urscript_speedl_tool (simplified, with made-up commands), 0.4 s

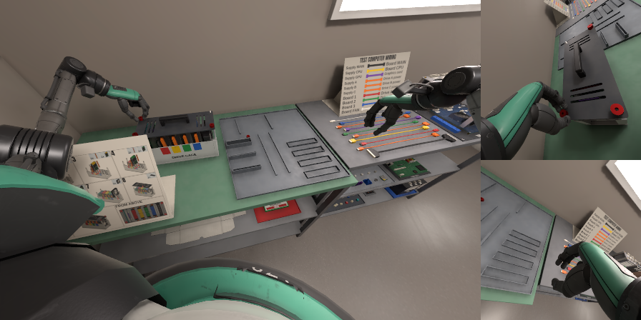R 433 335 418, 1 100 -1, 2 1 100, 28, tips 15 25 124, 24 68 125, 7 68 125, -10 40 66, -21 39 60. L -413 388 560, -1 100 1, -82 0 -57, 13, tips 18 -30 125, 24 -57 125, 6 -59 125, -9 -41 56, -22 -41 51. Base. Head 17 49. Camera 571, -1 77 64, 100 1 0

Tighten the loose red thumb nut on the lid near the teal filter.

right: speedl(in_tool([0.000, 0.000, 0.000, 0.00, 0.00, 0.00]), a=5)
right: rq_move(182)
right: set_thumb([0.000, 0.000, 0.000])
right: set_index([0.000, 0.000, 0.000])
right: set_middle([0.000, 0.000, 0.000])
right: set_ring([0.000, 0.000, 0.000])
right: set_little([0.000, 0.000, 0.000])
left: speedl(in_tool([0.000, -0.005, -0.007, -0.04, 0.00, -1.56]), a=5)
left: rq_move(186)
left: set_thumb([-0.003, 0.015, -0.002])
left: set_index([0.000, -0.020, 0.000])
left: set_middle([0.000, -0.017, 0.000])
left: set_ring([-0.002, 0.002, 0.010])
left: set_little([0.002, 0.001, 0.008])
set_base([0.000, 0.000, 0.000])
set_head([0.00, 0.00])
